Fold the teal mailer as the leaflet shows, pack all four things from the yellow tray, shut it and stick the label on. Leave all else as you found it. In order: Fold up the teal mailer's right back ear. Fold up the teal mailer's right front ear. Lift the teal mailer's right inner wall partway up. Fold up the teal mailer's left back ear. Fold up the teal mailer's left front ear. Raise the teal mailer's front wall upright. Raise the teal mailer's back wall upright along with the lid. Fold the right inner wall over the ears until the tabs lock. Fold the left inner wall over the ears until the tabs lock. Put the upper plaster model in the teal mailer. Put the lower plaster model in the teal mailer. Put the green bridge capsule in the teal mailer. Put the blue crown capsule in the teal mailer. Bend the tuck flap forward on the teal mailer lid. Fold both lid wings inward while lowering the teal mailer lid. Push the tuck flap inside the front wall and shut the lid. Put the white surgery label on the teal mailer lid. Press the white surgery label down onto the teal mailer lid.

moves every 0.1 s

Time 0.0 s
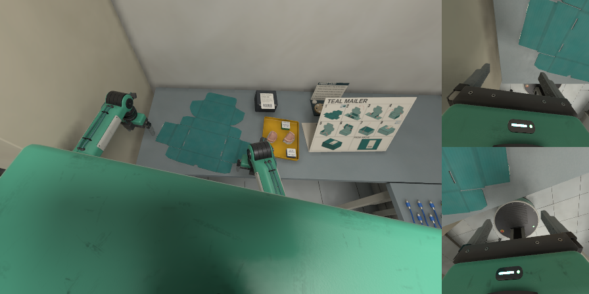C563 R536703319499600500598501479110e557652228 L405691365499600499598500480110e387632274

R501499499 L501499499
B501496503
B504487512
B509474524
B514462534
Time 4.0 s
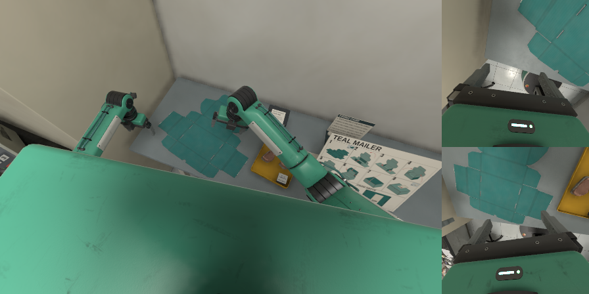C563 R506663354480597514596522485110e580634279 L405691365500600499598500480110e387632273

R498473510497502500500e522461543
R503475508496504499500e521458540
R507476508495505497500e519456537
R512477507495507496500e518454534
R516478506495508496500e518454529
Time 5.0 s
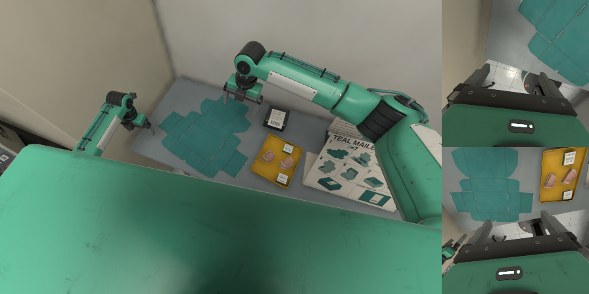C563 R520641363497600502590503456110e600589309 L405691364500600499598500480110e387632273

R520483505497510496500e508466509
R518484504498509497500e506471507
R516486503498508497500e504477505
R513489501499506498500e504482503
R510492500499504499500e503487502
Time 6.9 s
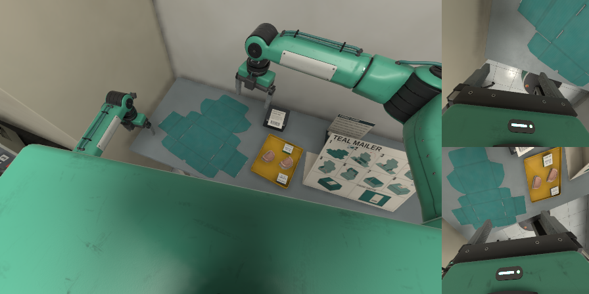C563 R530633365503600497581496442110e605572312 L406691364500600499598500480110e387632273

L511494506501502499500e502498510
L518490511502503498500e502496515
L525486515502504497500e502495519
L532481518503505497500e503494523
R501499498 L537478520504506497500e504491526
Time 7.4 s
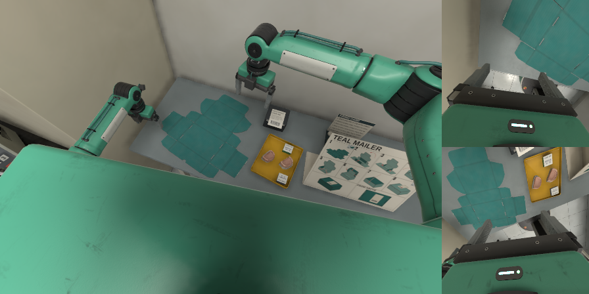C563 R530633365503600497581496442110e605572312 L418684372504600503596497473110e388630280

L542475521504507496500e504489529
L545471520504508496500e504486532
L547468519503508496500e504484535
L547467517503509496500e504480536
L548465514503509496500e504477537
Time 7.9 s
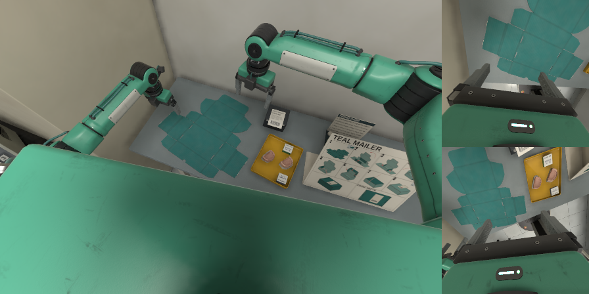C563 R530633365503600497581496442110e605572312 L442669383511599508590493458110e389622296

L546464511503509497500e504474536
L543465507502509498500e504472536
L538466504501509499500e503469535
L533467500500508500500e503467533
L528469498500507501500e503465530
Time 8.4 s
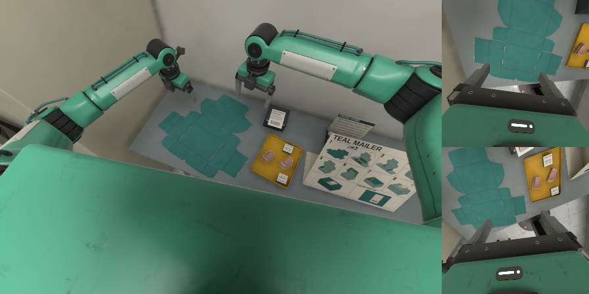C563 R529633365503600497581496442110e604571312 L462651387514599509583493444110e389606314

L522472496500506501500e501463527
L516475494499505502500e501463524
L511477492498503503500e501463521
L506480492498502503500e500463518
L502482492498501504500e500466515
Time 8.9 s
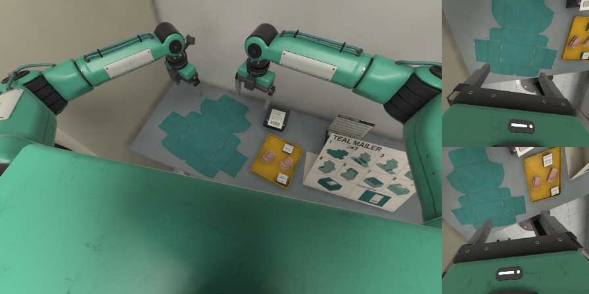C563 R529634365503600497581496442110e604571312 L468640384510599506579496439110e388586325

L498484492498501504500e500469512
L496486492498500504500e499470509
L494487493498499503500e500472508
L493489494498498503500e500477506
L493491494498498503500e499480504
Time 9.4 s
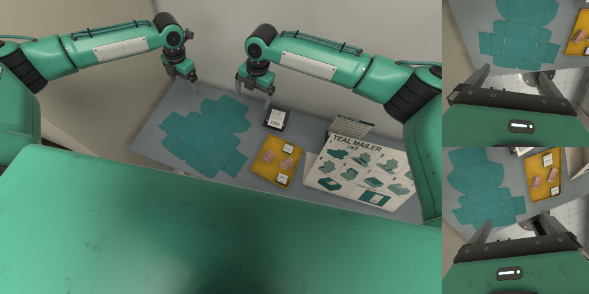C563 R529634365503600497581496442110e604572312 L465634381503600502581499441110e386571329

L493492495498499503500e502482505
L495493495498499502500e501487503
L496495496499499501500e501491502
L498496497500499501500e502495502
L499498498e504498503
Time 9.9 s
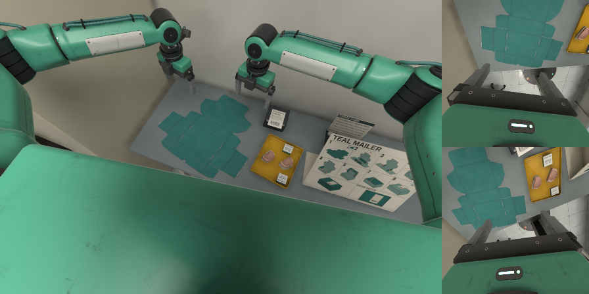C563 R529634365503600498581496442110e605572312 L463632380500600500582500442110e385564330

hold
hold
hold
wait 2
L501498497
L502498497
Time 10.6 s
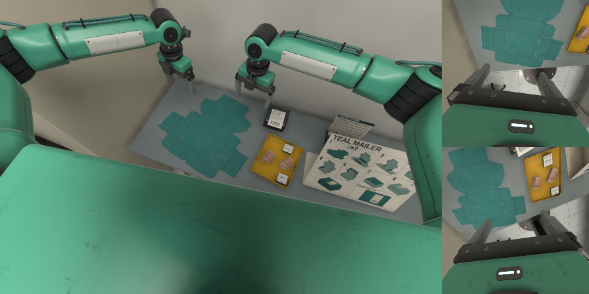C563 R529634365503600497581496442110e605572312 L463631380500600500582500442110e385564330

hold
L501498498
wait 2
R501500498 L501500498
R501504498e498506500 L501504499e503506502
R501509499e498512501 L501509499e503511502
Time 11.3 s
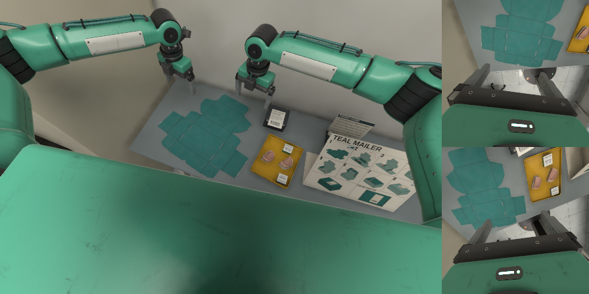C563 R529634364503600498581496442110e605572312 L463632380500600500582500442110e385564330

R501514499e498517501 L501514499e503516502
R500518499e498520501 L501518499e503520502
R500522499e498522500 L501522498e503523502
R501525498e498524500 L501524498e503524502
R501524498e499524500 L501523498e503523502
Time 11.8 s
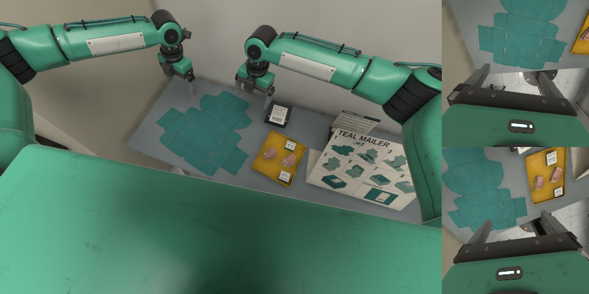C563 R529635365503600497581496442110e604573312 L463632380500600500582500442110e385565330

R501523498e499524500 L501522498e503524502
R501522498e499524500 L501521498e503524502
R501521499e499523500 L500521499e503523502
R501520499e498522501 L500520499e503523502
R501521499e498523501 L501521499e503524502
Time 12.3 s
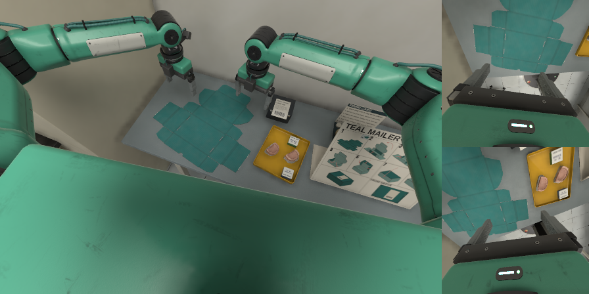C563 R529635365503600497581496442110e604572312 L463633380500600500582500442110e385564330

R501521498e499523500 L501521498e503524502
R501521498e499523500 L501521498e503523502
R501521499e498523500 L501521499e503523502
R500520499e498521501 L501519499e503521502
R500519499e499521501 L500519499e502521502
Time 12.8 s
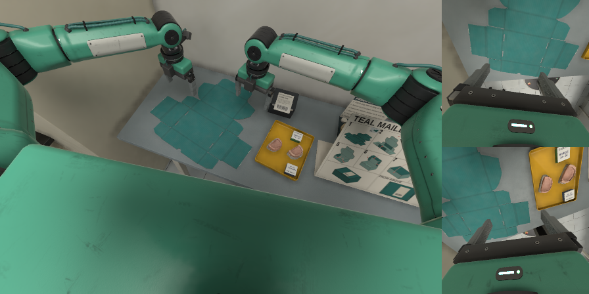C563 R529635365503600497581496442110e604573312 L463633380500600500582500442110e385564330

R501521498e499523500 L500521498e502523501
R501519498e499522500 L501519498e503522502
R501519499e499521500 L501518499e503521502
R501519499e499521501 L501519499e503521502
R501521499e499522500 L501521499e503523502
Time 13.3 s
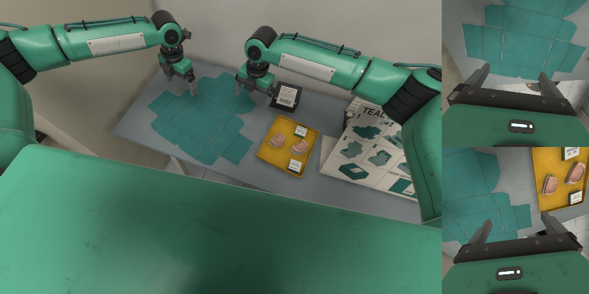C563 R529635365503600498581496442110e604573312 L463633380500600500582500442110e385564330

R500521499e499522500 L501520498e503523502
R500519499e499521501 L500518498e502522501
R501515498e499520501 L500515499e502520501
R501510498e500515500 L501510499e502515502
R501505499 L501504499e503508502
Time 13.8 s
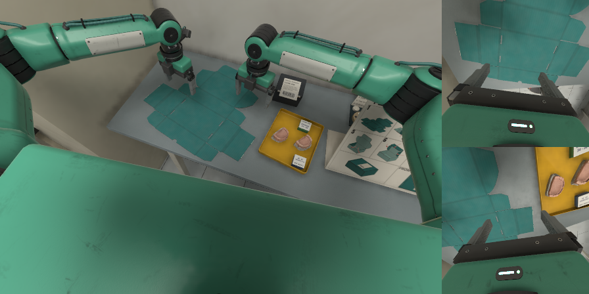C563 R529634365503600497581496442110e604572312 L463631380500600500582500442110e385563330

hold
hold
hold
hold
R500518499501500500460 L501519499500500500470
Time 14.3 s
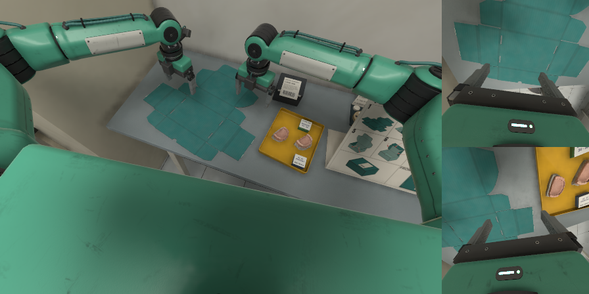C563 R529634365503600498581496442110e604572312 L463631380500600500582500442110e385563330

R500537499501500500460 L501538499
R501546499500500500460 L501546499
R501546499500500500460 L501545499
R501545499501500500460e491521497 L501545498500500500500e510518502
R501542498501500500460e491519497 L501542498e511517503
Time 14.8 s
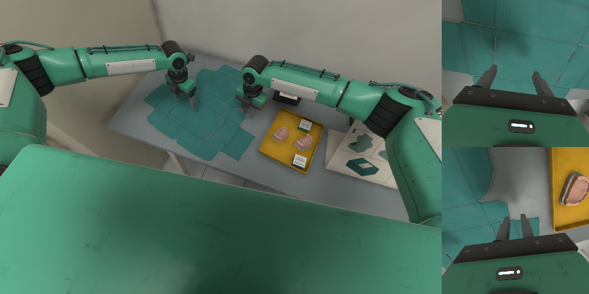C563 R529659365503600498581496442014e601583310 L463656380500600499582500442080e388573330

R501525499501500500476 L501525498
R501509499
hold
L501498499
hold
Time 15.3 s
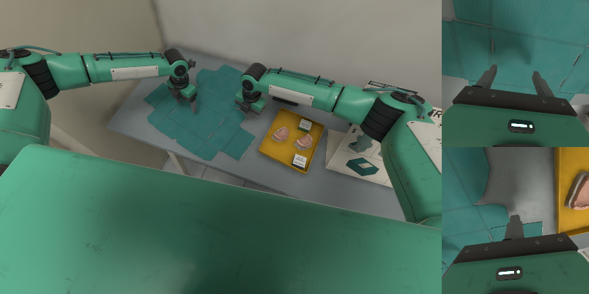C563 R529663365503600499581497442000e600586310 L463661380500600500582500442080e390576331

hold
L501499500
R500499500
hold
hold
hold
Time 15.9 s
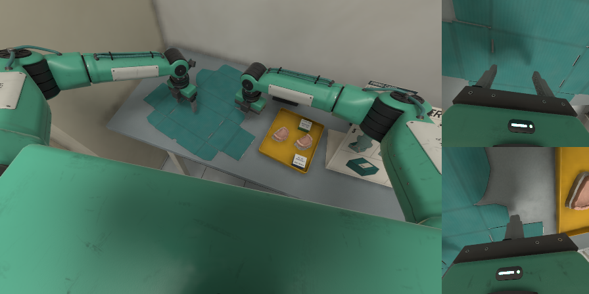C563 R529663365503600499581497442000e600586310 L463661380500600500582500442080e390576331

R500510496 L499514499
R500521493500499500500 L498528500
R500523494 L499530499
R501516498 L500521499
R501509499 L500511498
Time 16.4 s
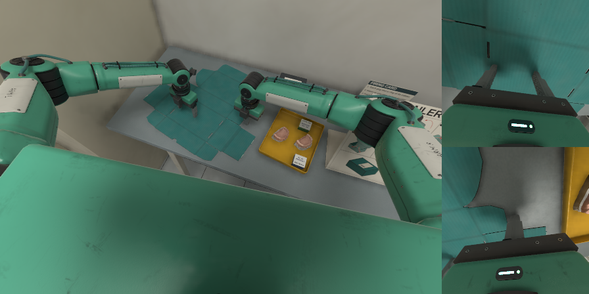C563 R529671364503600499582497443000e598591309 L462671380500600500582500442080e392581331

R501503499
hold
R501503499499500500500 L500507498
hold
hold
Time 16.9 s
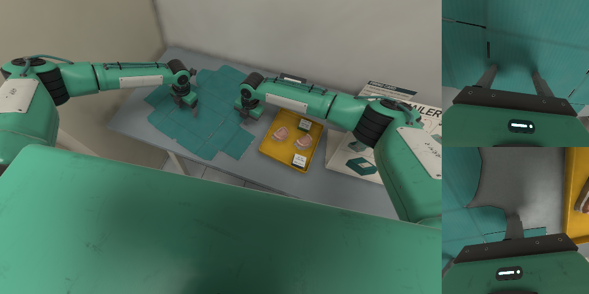C563 R529671365503600499582497443000e598591310 L462671381500600500582501442080e392581332

R498503501
R495503503
R492502506
R490502507
R492502505
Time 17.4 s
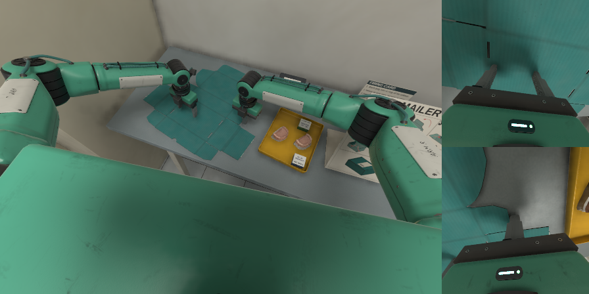C563 R527671366503600498582496443000e594591311 L462671382500600500582501442080e392581332

R496502502501501501500
R497498501502501502500
R497493502503500504500e507496499
R495486503504500505500e510493499
R494483503505500506500
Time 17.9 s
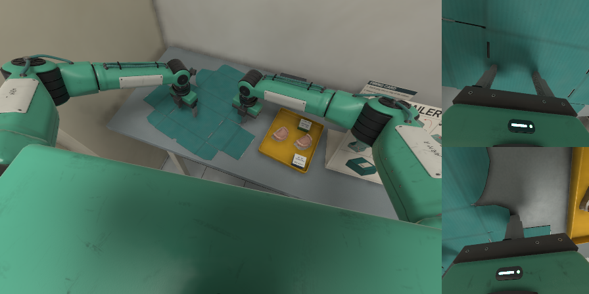C563 R526669367500600501582501442000e597590310 L462671381499600500582501442080e392581331

R492482504505500507500
R492484503504500507500
R499495499
R506508494
R508518493
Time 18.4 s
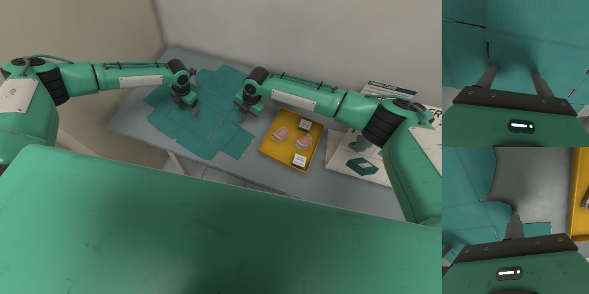C563 R526665367492600506581510442000e603590308 L462671381500600500582501442080e392581331

R505520496
R500513500
R495504503501500501500
R494495504506500507500
R496492502509500512500e521503488
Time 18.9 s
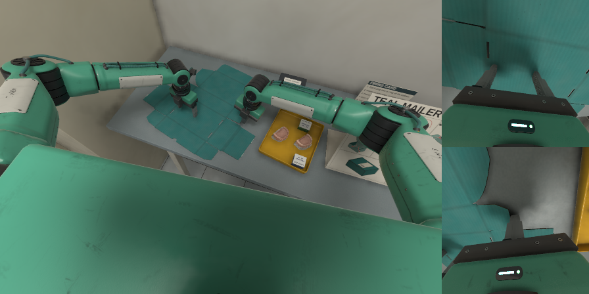C563 R526670367488599509581515443000e604594306 L462671381500600500582501442080e392581331

R496488502511499515500e525504485
R495487503510500515500e522506484
R493488504507500510500e512504491
R492490505504500505500
R487491509
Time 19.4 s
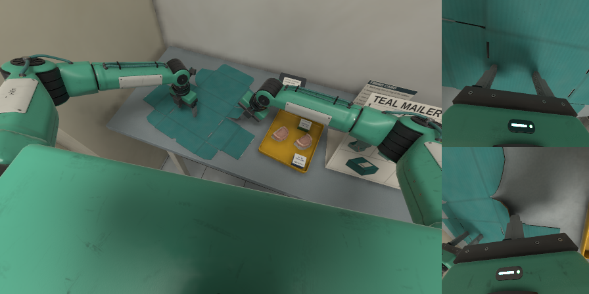C563 R523664369468592523575539447000e613595300 L462671382500600500582501442080e392581331

R482491513
R477492516
R473495519
R468501522
R467507524e458501516
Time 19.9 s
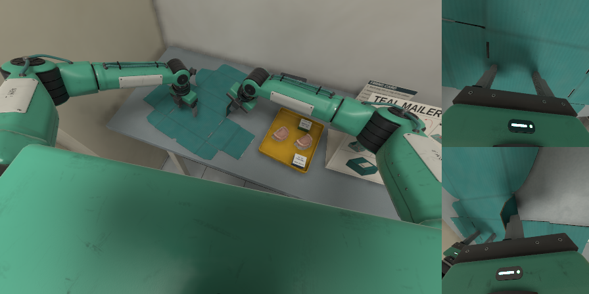C563 R510661378468592523575539447000e599595307 L462671381500600500582501442080e392581331

R472517519
R481521514
R491517506500500499500
R498504502499500498500
R505484495496500494500
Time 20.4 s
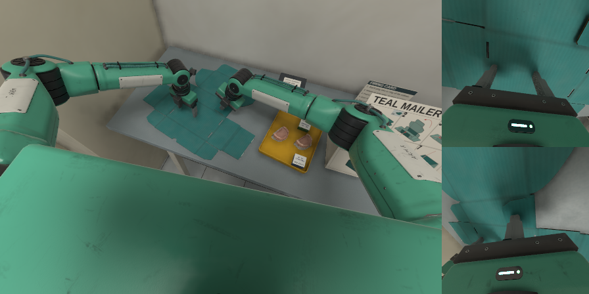C563 R501669384469592522576538447000e585597311 L462671381500600500582501442080e392581331

R512465487493500490500
R517457476492500488500e512469511
R517463466491500488500e514471508
R509479456492501490500
R501495449494501492500
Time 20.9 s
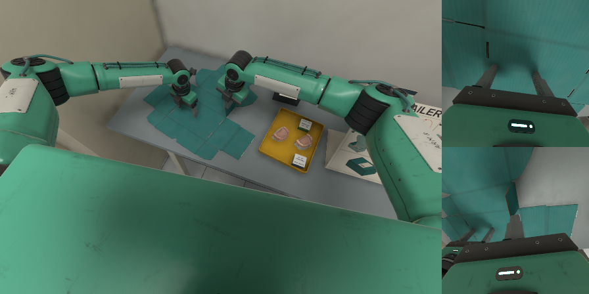C563 R507652373487599510581517443000e591585314 L462671381500600500582501442080e392581331

R496505447495500494500
R494508447495500495500e503505497
R493510446496500495500e500505498
R492509447496500495500
R492510447496500495500
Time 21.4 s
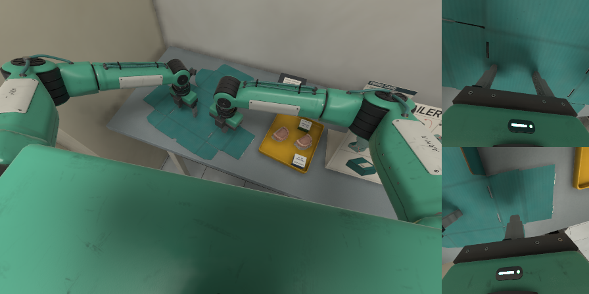C563 R504656342498600502582503442000e593588313 L462671381500600500582501442080e392581331

R491513450497500496500
R490522457498500497500e491516496
R490530467e489518495
R492531481e490518494
R497526493499500500500e494514495
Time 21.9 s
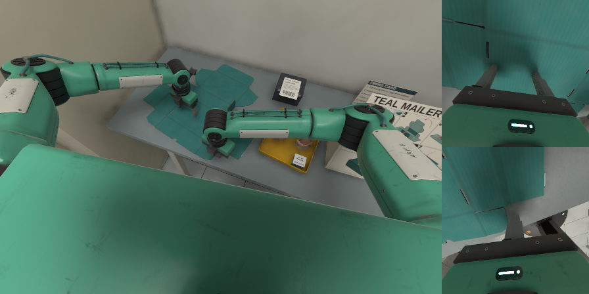C563 R499668322503600499582497442000e588597310 L462671381500600500582501442080e392581331

R500515498
hold
hold
R498504503500499500500
R496504505
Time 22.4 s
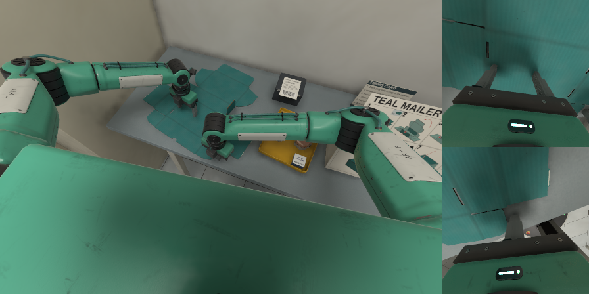C563 R499671323503600498582496443000e587598310 L462671382500600500582501442080e392581332

R494503508500499500500
R492503510501499501500
R494503508501499501500
R497502505
R498498504502500502500
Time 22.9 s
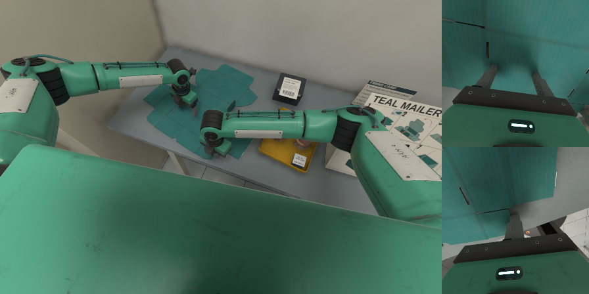C563 R497671325503600498583496444000e585597311 L462671382500600500582501442080e392581332

R498493504504500504500
R497487504505500505500
R496483505505500506500
R494482506505500507500
R494484506505500507500
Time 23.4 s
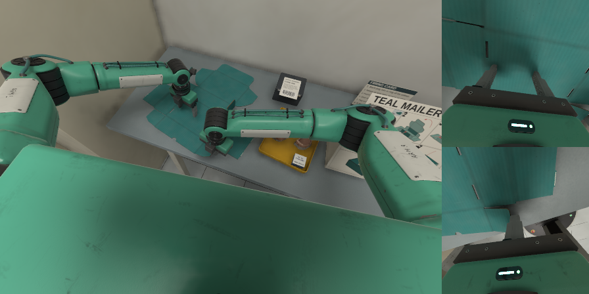C563 R495664325494600504583507444000e589596310 L462671382500600500582501442080e392581332

R501495501
R508508496e511502495
R509517495e508505494
R506520497e503508495
R500513500
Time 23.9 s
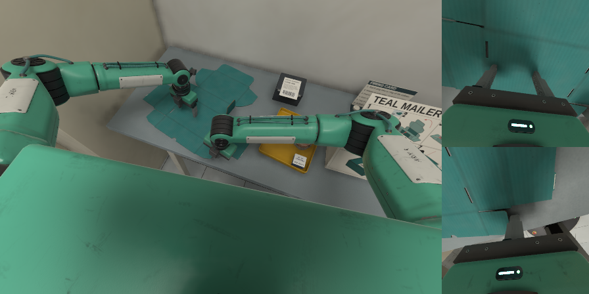C563 R498671324492599506583510445000e593598308 L462671381500600500582501442080e392581331

R495504503501500501500
R494496504505500507500
R496492502508500513500
R496489502510500515500
R495487503510500515500
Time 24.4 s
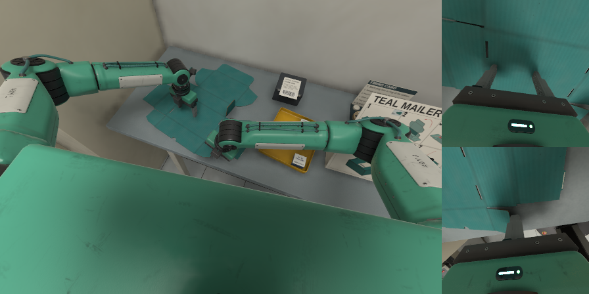C563 R495667326474595518579531447000e599601304 L462671382500600500582501442080e392581331

R493488504507500510500e513501493
R492490506504500505500
R487490509
R482492512
R477492516
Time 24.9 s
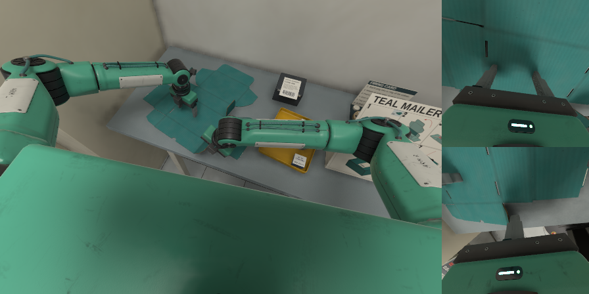C563 R489662330468592522576539449000e599601304 L462671381500600500581501442080e392581331

R472495519e471496513
R468501521e466498513
R467508522e464502510
R473517519e468507504
R480521514e475509500
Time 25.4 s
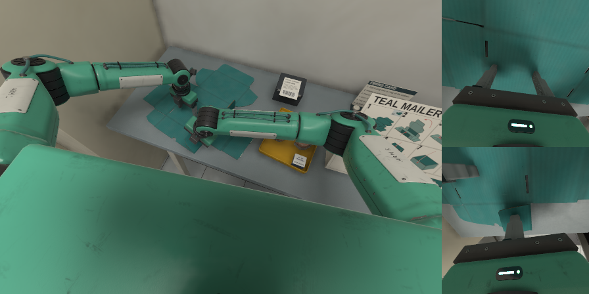C563 R474665340468592522576539449000e582601309 L462671381500600500581501442080e392581331

R490516506500500500500
R498504501499500498500
R507484497496500494500
R516465493493500490500
R528457491491500488500e509468514
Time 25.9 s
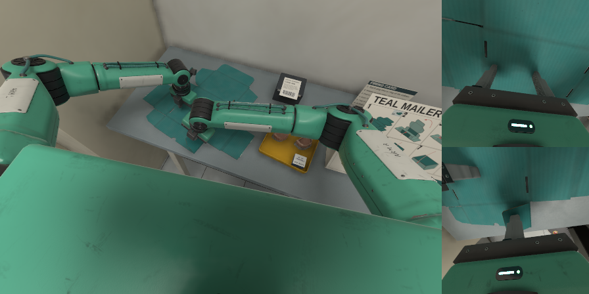C563 R476660340478596515580527446000e578598312 L463671381500600500581501442080e393581331

R539462491491500488500e516468512
R548477491493500489500
R553492491494500492500
R556501491495500494500
R556504492496500495500e541493489
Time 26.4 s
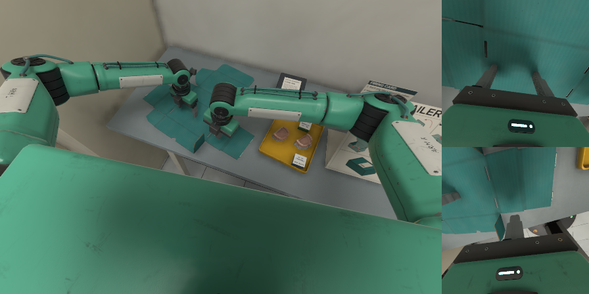C563 R499652336492600505583509445000e593588312 L462671381500600500581501442080e392581331

R555506492497500495500e540492487
R554506492497500495500e538493485
R553509491497500495500e537495483
R551513492497500495500e533497483
R537525495
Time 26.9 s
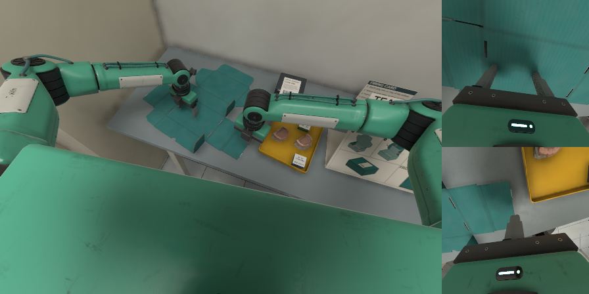C563 R527657332501600500583499444000e614585304 L462671381500600500581501442080e392581331

R520536497498500498500
R508536498
R502528499
R500515500
hold
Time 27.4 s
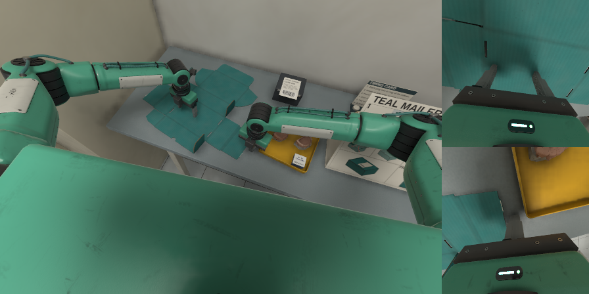C563 R532671332503600498583497445000e615592301 L462671382500600501581501442080e392581332

hold
R496503502500501500500
R492503504500502500500
R488503506501502500500e489500507
R487503506501502500500
